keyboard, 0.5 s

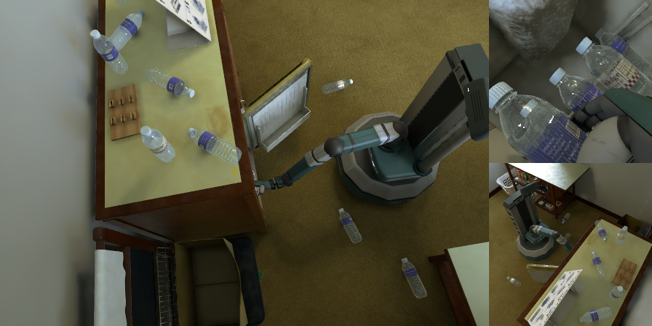R -171 1672 433, -58 -6 -81, -81 1 58, 55, tips 15 12 124, 21 81 125, 4 81 125. Base. Camera 2001, -11 93 35, 99 12 0

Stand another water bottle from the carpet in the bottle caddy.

> f31 x15
